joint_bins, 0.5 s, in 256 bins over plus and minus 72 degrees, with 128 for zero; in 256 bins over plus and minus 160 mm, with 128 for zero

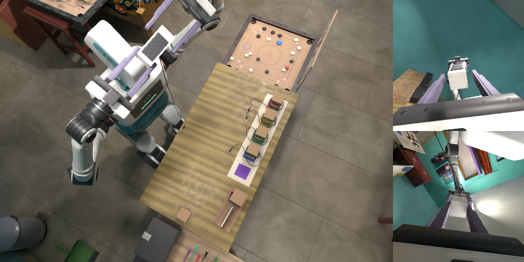R joints 128 31 -48 73 -39 57 -152, 301 -7 792, 0 99 10, -82 -6 57, 48. L joints 143 28 -61 45 -28 84 19, 301 70 803, 0 -99 -11, -82 -6 57, 83. Torso joints 333. Base. Camera 719 -214 1416, -26 20 -95, 77 64 -7

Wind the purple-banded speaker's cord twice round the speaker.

131 130 122 128 134 126 162 76 130 130 129 118 128 139 126 254 128 128 128 128
